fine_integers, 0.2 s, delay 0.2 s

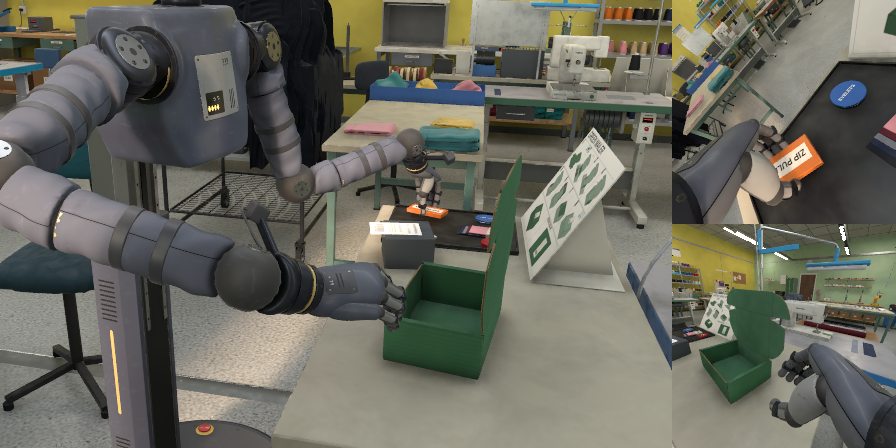R 519 -300 182, -2 66 -75, 86 40 32, 34, tips 15 22 124, 21 71 125, 4 72 125, -12 72 122, -27 74 109. L 387 617 30, 0 0 -100, -20 -98 0, 47, tips 16 -16 125, 21 -78 126, 4 -78 125, -12 -78 122, -27 -75 110. Base. Camera 769 -1064 591, -34 88 -34, 93 37 2
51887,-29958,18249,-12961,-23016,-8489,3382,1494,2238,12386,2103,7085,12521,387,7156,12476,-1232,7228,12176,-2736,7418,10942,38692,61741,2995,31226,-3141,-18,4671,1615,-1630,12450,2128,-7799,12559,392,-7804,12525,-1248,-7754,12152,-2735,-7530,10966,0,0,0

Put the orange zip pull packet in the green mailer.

51878,-29975,18254,-12962,-23016,-8483,3351,1499,2227,12386,2105,7051,12521,386,7094,12459,-1226,7278,12188,-2756,7389,10939,38758,61743,5422,31236,-3143,-5,3201,1622,-3744,12045,2033,-6481,12360,400,-7086,12418,-1220,-7520,12181,-2738,-7368,10965,0,0,0
